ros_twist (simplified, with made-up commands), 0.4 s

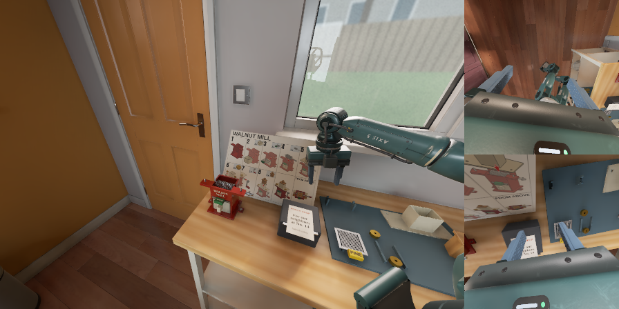R 392 -472 172, -8 -13 -99, -57 -80 15, 67. L 268 469 427, 0 0 -100, 50 -87 0, 110. Base. Head -21 29. Camera 114 -33 499, 82 -32 -48, -36 -93 0

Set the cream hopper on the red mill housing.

right_twist: {linear: {x: -0.132, y: -0.242, z: -0.029}, angular: {x: -0.37, y: -0.04, z: -1.21}}
right_gripper: {position: 0.067}
left_twist: {linear: {x: 0.000, y: 0.000, z: 0.000}, angular: {x: 0.00, y: 0.00, z: 0.00}}
left_gripper: {position: 0.110}
cmd_vel: {linear: {x: 0.000, y: 0.000}, angular: {z: 0.000}}
head: {pan: 0.00, tilt: 0.00}
